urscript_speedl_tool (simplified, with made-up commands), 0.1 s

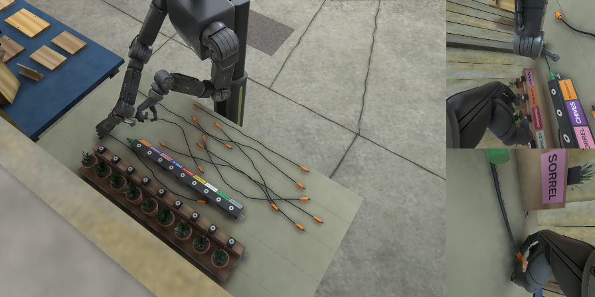R -586 1312 848, -55 77 32, -51 -1 -86, 2, tips 15 28 89, 18 50 90, 5 37 60, -8 34 53, -18 33 48. L -323 1131 780, 7 76 -64, 99 0 11, 15, tips 14 -20 91, 14 -59 91, 5 -37 63, -8 -34 55, -18 -32 50. Base. Camera 1314, 0 87 50, 100 0 0

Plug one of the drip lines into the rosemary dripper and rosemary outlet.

right: speedl(in_tool([-0.020, -0.003, -0.015, 0.00, 0.00, 0.00]), a=5)
right: rq_move(255)
right: set_thumb([0.002, 0.011, 0.001])
right: set_index([0.000, 0.000, 0.000])
right: set_middle([0.000, 0.000, 0.000])
right: set_ring([0.000, 0.000, -0.013])
right: set_little([0.000, 0.010, -0.012])
left: speedl(in_tool([0.002, 0.000, -0.003, 0.00, 0.00, 0.00]), a=5)
left: rq_move(208)
left: set_thumb([0.000, 0.000, 0.000])
left: set_index([0.000, 0.000, 0.000])
left: set_middle([0.000, 0.000, 0.000])
left: set_ring([0.000, 0.000, 0.000])
left: set_little([0.000, 0.000, 0.000])
set_base([0.000, 0.000, 0.00])
